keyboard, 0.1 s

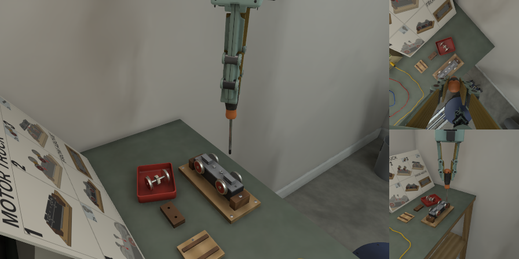R 77 226 518, -1 100 1, 28 -1 96, 32. Camera 477, 0 54 84, 100 0 0

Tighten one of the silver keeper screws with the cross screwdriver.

> a8 f2 s7 q1 x32
